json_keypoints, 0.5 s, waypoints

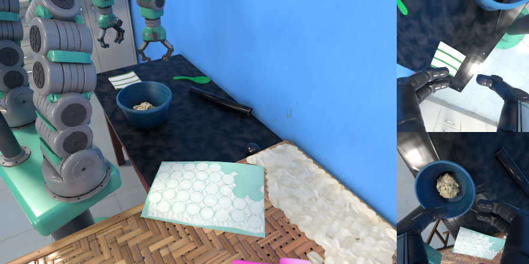R 556 23 270, 0 0 -100, 82 -57 0, 45, tips 0 -32 130, 12 30 130, -12 30 131. L 538 328 252, 1 0 -100, -98 -19 -1, 45, tips 0 31 130, 12 -30 131, -12 -30 131. Camera -96 -839 794, 55 52 -65, 69 -72 0
{"right": {"points": [556.0, 22.9, 390.1, 529.2, 41.3, 270.1, 582.9, 4.3, 270.1], "thumb": [0.0, -31.9, 129.8], "index": [11.5, 30.5, 130.3], "middle": [-11.5, 30.1, 130.7]}, "left": {"points": [537.1, 327.4, 371.9, 506.1, 321.4, 251.7, 569.5, 333.7, 252.1], "thumb": [0.0, 31.2, 129.9], "index": [11.5, -30.5, 130.8], "middle": [-11.5, -30.5, 130.7]}}

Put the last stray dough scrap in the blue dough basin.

{"right": {"points": [556.4, 22.2, 390.4, 529.3, 40.9, 270.5, 583.1, 4.3, 270.3], "index": [11.5, 30.6, 130.2], "middle": [-11.5, 30.2, 130.6]}, "left": {"points": [537.0, 328.5, 371.9, 505.8, 321.9, 251.7, 569.8, 334.3, 252.1], "thumb": [0.0, 31.2, 130.0], "index": [11.5, -30.7, 130.9], "middle": [-11.5, -29.9, 130.1]}}
